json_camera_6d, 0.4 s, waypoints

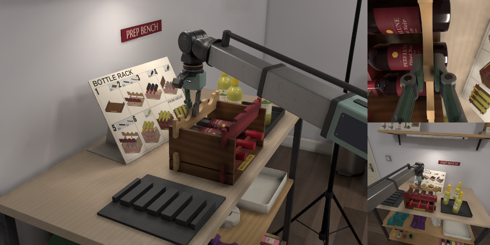R 29 -37 1329, 0 93 38, -88 -18 43, 12. Camera 642, 0 -93 -38
{"arm": {"position": [0.029, -0.037, 1.329], "rotation": [-0.468, 0.335, -0.817, -0.884, -0.175, 0.434], "gripper": 0.012}}

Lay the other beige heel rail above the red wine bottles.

{"arm": {"position": [0.030, -0.035, 1.330], "rotation": [-0.468, 0.347, -0.813, -0.884, -0.178, 0.433], "gripper": 0.025}}
